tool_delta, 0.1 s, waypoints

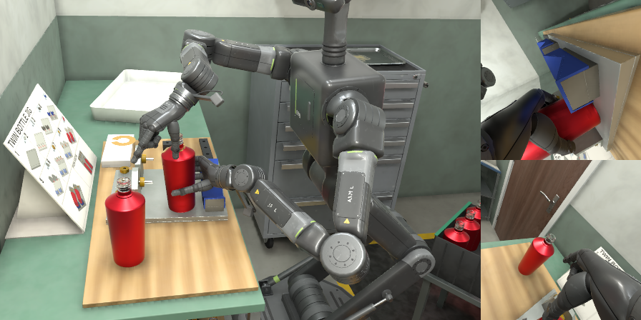R -179 542 1038, -15 98 -14, -74 -20 -64, 71, tips 15 -11 123, 15 106 124, 6 44 74, -10 40 66, -22 39 59. L -137 665 1117, -95 30 -8, 7 -4 -100, 70, tips 14 -3 125, 21 -90 128, 4 -86 126, -12 -89 122, -28 -100 104. Base. Camera 762, 2 46 89, 100 -5 0

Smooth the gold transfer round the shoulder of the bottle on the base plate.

R497499503499500497502t487498498i500500500m500500500r500500500l500500500 L499501500500501499486t501450491i499523500m501521495r500502500l500504502 B500500500
